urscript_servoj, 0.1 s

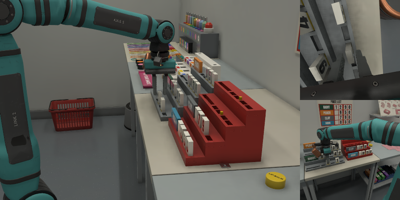R joints -48 -7 111 0 75 -60, 411 384 63, 0 0 -100, -95 -30 0, 26. Camera 624 -823 432, -19 93 -31, 98 20 -1
servoj([-0.8307, -0.1136, 1.9459, 0.0013, 1.3113, -1.0471])
rq_move(195)

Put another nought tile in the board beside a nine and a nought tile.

servoj([-0.8304, -0.1095, 1.9686, 0.0016, 1.2836, -1.0475])
